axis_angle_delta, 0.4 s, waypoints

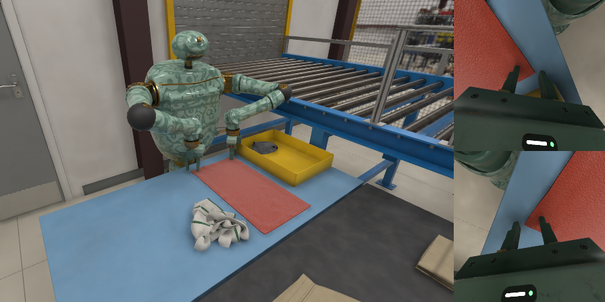R 288 -113 20, 0 0 -100, 73 69 0, 39. L 295 123 19, 0 1 -100, -70 72 1, 39. Base. Camera 1185 -648 655, -68 57 -46, 63 78 3

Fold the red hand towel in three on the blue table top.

right position: 0.0 0.0 -1.1; rotation: 0.60 0.08 -0.80 0.1
left position: -0.1 -0.1 -1.0
base: 0.0 0.0 0.0
